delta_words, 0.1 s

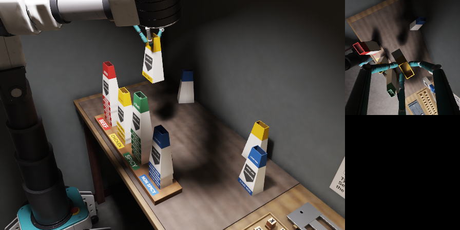R -64 397 1021, 16 98 7, 90 -12 -42, 33, tips 0 -22 199, 22 14 200, -18 9 199. Base. Camera 1616, 2 58 82, 100 -3 0

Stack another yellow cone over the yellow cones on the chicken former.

R left 53 up 18 near 40 tipnear 1 cw 2 tipleft 1 close 15t500503499i492495498m504500499 B500500500
